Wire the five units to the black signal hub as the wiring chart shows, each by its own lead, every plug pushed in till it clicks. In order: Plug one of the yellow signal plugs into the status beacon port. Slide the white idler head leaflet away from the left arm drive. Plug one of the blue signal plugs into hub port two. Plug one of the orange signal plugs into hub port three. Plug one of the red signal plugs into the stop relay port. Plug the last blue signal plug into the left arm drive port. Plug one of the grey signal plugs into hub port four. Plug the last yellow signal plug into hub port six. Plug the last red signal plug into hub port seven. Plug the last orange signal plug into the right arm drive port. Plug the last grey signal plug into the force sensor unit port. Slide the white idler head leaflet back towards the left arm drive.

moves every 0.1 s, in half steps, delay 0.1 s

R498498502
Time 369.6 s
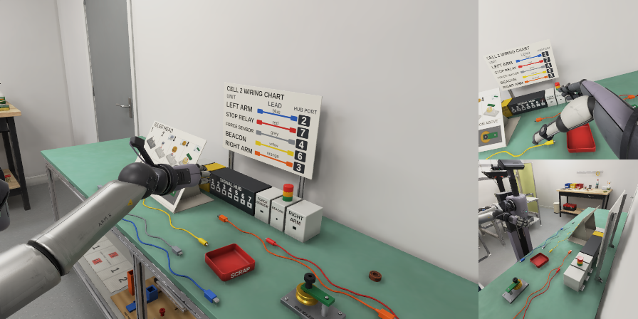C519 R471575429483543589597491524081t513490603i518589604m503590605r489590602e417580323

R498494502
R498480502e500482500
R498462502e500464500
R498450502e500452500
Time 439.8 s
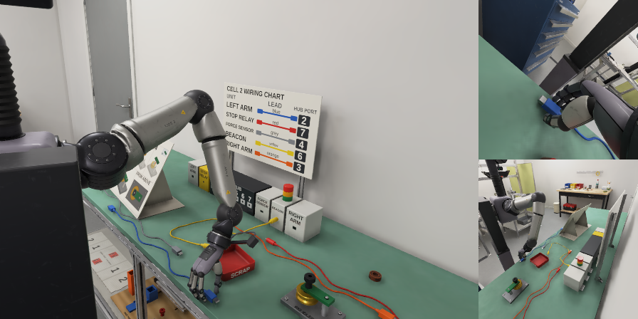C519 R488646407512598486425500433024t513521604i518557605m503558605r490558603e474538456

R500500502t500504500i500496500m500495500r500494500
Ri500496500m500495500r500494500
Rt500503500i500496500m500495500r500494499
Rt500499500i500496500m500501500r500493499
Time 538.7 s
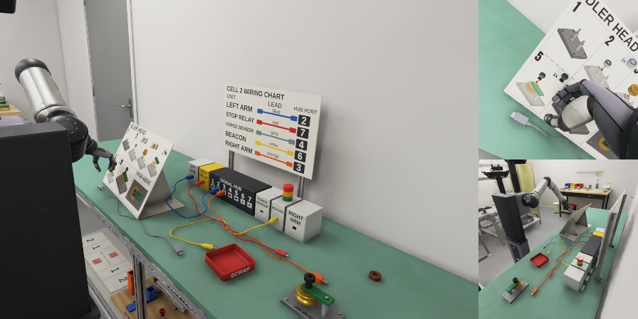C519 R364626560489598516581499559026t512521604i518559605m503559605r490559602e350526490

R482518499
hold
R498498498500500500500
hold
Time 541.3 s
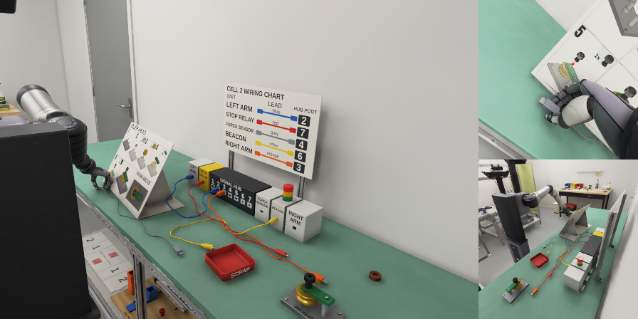C519 R359646563488598514576500565015t513525605i518552606m504553605r489553602e345544495

Rt500503499i499498499m500499499r500494500
Rt501510497i499495498m500498499
Rt502516494i499492497m500496498
Rt502517494i500490497m500495498
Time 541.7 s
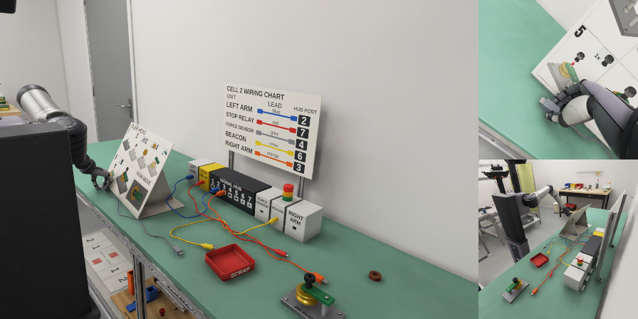C519 R359646563488598514576500565013t513527604i518552606m504553605r489548602e345544495

Rt502517494i500489496m500494498r500498500
Rr500498499
Ri499489496
Rr501498499
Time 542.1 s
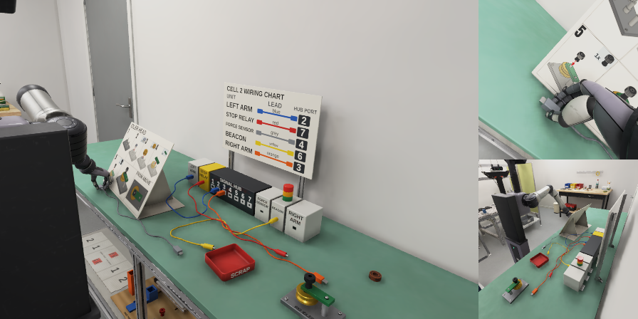C519 R359646563488598514576500565012t513527604i518552605m504552605r489547602e345544495

hold
hold
hold
R500488498
R500474498
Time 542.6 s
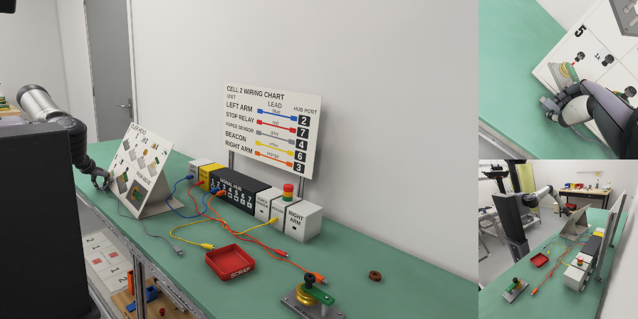C519 R359646563488598514576500565012t513527604i518552605m504552605r490547602e345543495

R502452498t501514495i499491497m500496498r500499500
R503436493500502500500t500512497i499492498m500496499
R511432484500508500500
R519438472498514500500t500512496
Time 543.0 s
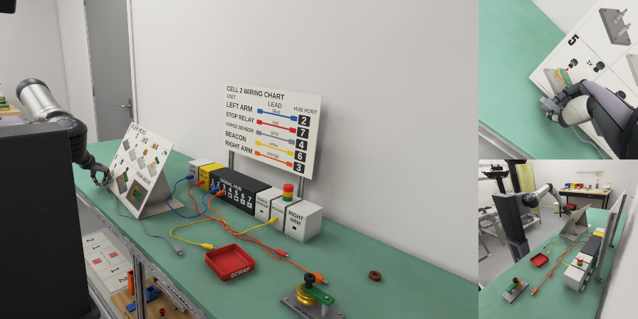C519 R359638562487598514576500565013t513527605i517552606m503552605r490547602e347535493

R534454453496524501500t501513496i500491497
R543468439496534499500
R553480427496540499500e513460483
R556486420494544499500t501514495i499490497m500495498e515464485
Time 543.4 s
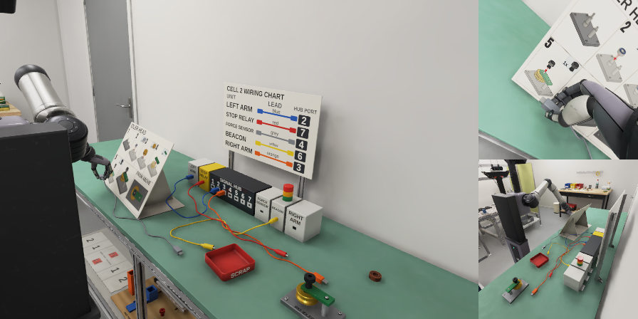C519 R366630554490598514585502552012t513527605i518552606m503552605r490547602e349526489

R560488419494544501500t501516495e516466487
R560488419494546501500t501514495e514470487
R560488419496546499500t501516495e517472491
R560488418496546499500t501517494i500488496m500494498r500498499
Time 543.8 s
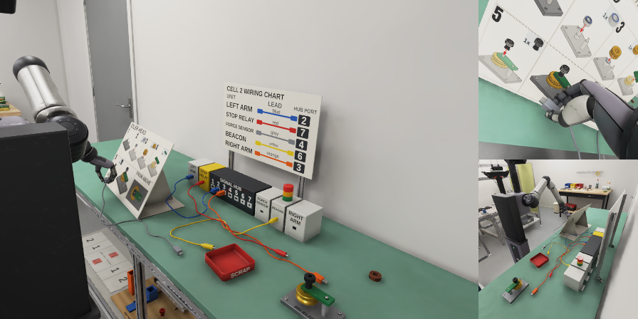C519 R376628540493599513596503527012t513527605i517552606m503552605r490547602e351521487

R560490418496544499500t501516495i500489496m500495498
R560488419496544499500t501517494i500488496m500494498
R560490419496544499500t500513496i500491497m501496498r500499500
R558490420498546498500
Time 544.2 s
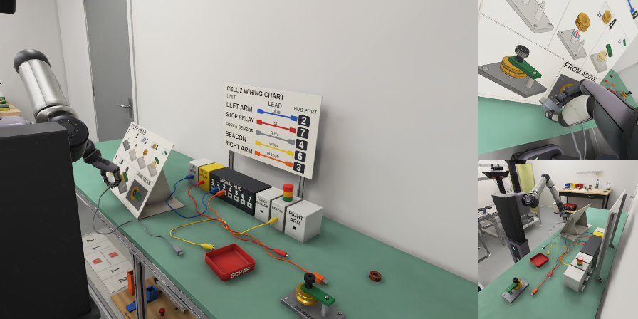C519 R387626526497599513600503500012t513527605i518552606m503551605r490546602e354516485

R560490418498546498500
R558488420498546498500
R555490425498542500500e509490496
R550490432500538500500e506494497
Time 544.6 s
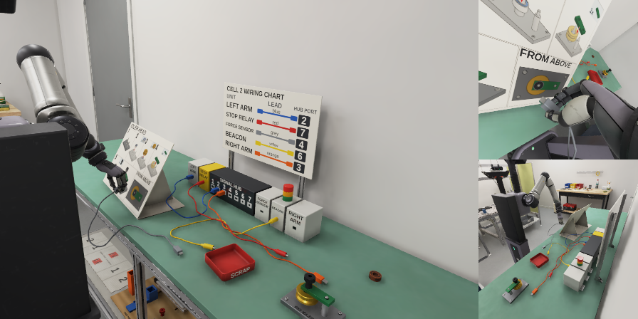C519 R398625512501599512596503472012t513527605i518551606m504552605r490546602e357514485

R537492448500528500500
R524494463500520498500
R513496481
hold
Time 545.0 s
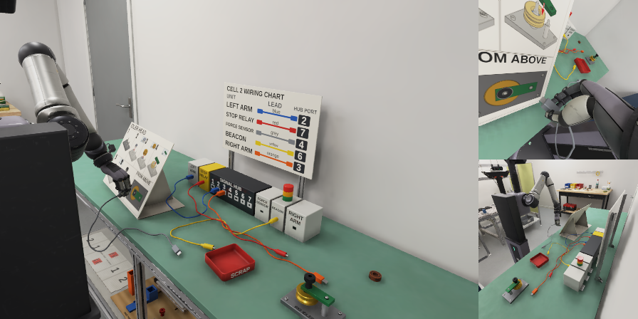C519 R404624504502599512590503457012t513527605i518551606m504552605r490546602e358513485

hold
hold
hold
hold
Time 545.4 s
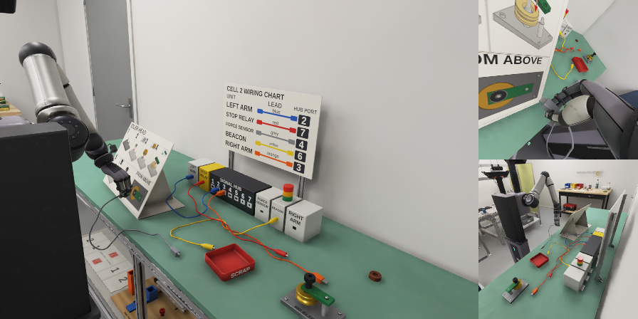C519 R405624503503599511590502456012t513527605i518551606m504552605r490546602e358513485

R500500498
hold
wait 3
B498500500
B489498501
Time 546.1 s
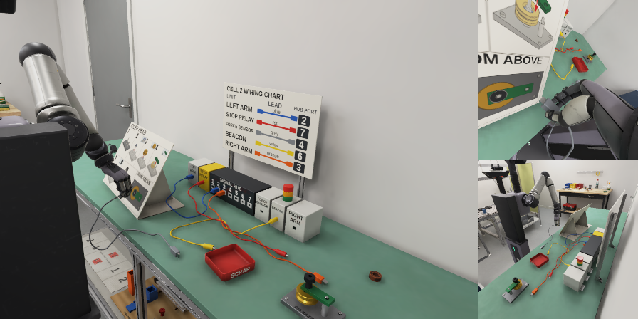C519 R405624503503599511590502456012t513527605i518551606m504552605r490546602e358513485

B474496501
B459493502
B449492503
B443491503
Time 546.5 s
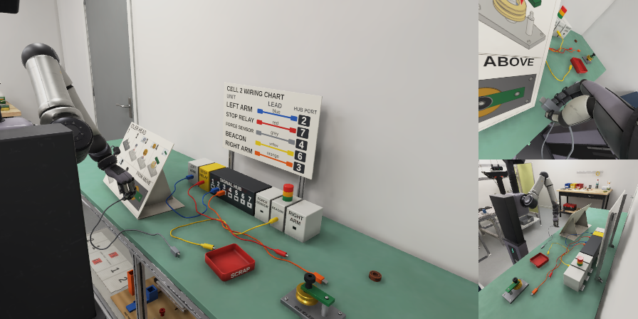C519 R414624495503599511590502456012t513527605i518551606m504552605r490546602e370513475

B442491503
B446491503
B454492502
B465494502
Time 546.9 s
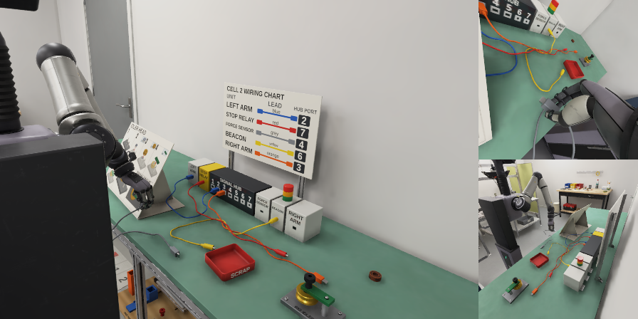C519 R433624480503599511590502457012t513527605i518551606m504552605r490546602e387513460

B480497501
hold
hold
hold
